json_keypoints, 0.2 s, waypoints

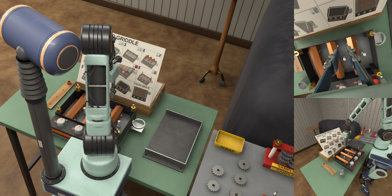R 410 143 177, 16 0 -99, -5 -100 0, 26. Base. Camera -592 -338 1241, 69 20 -70, 35 -93 8
{"arm": {"points": [390.2, 143.3, 295.7, 410.6, 165.8, 177.3, 408.5, 119.8, 177.2]}, "base": [0.0, 0.0, 0.000]}

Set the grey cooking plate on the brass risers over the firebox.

{"arm": {"points": [413.3, 84.5, 296.0, 431.4, 106.7, 177.2, 429.4, 60.7, 177.2]}}
